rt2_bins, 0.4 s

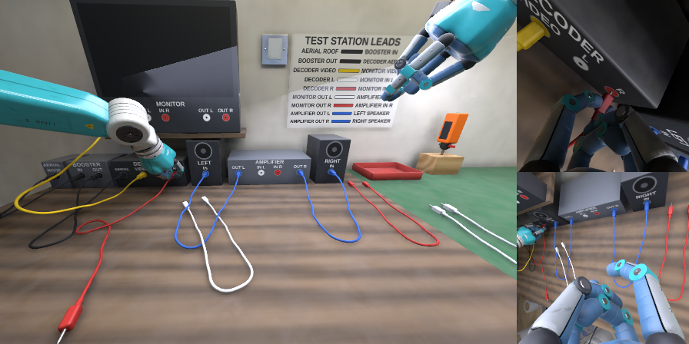R 492 -227 1084, 48 45 -76, -55 -52 -66, 0, tips 0 17 96, 15 0 123, 0 -16 69, -15 0 123. L 657 263 869, 63 3 -77, 77 4 63, 0, tips 0 -17 96, 10 0 122, 0 17 68, -10 0 122. Base. Head 0 20. Camera 170 0 1060, 94 0 -34, 0 -100 0

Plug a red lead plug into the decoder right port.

0 128 128 128 128 128 128 255 128 128 128 128 128 128 128 128 128 128 128 128 128 128 128 128 128 128 255 128 128 128 138 128 132 128 128 127 117 128 132 128 128 128 128 128
